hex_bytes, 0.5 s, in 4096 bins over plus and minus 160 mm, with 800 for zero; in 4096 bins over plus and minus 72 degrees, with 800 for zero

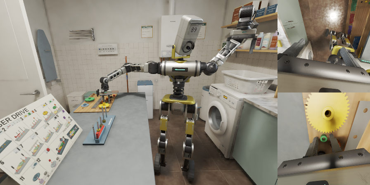R -317 476 1169, 0 100 0, -97 0 -23, 36. L 597 42 837, 0 100 0, -95 0 30, 110. Base. Camera 507, -1 32 95, 100 3 0

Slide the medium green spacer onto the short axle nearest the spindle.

801800839800800800FFF800800800800800800000800800800
